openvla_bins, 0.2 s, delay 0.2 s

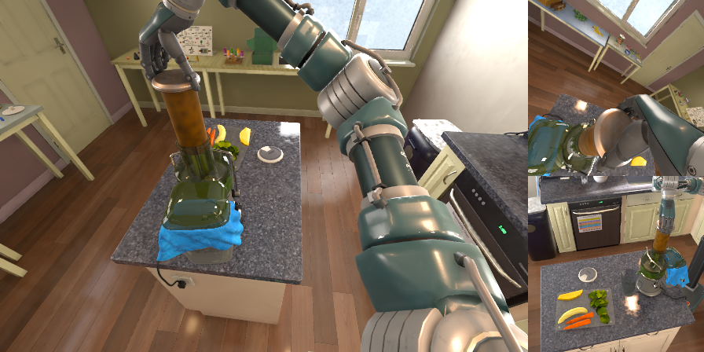R -196 -202 457, 2 72 69, -93 -24 28, 89, tips 15 -10 124, 20 94 125, 4 94 126, -12 93 122, -28 99 105. Base. Head -28 45. Camera 724, 0 -71 -71

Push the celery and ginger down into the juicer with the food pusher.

128 130 130 128 128 128 197 128 128 128 128 128 128 128 128 128 128 128 128 128 128 128 128 128 128 128 128
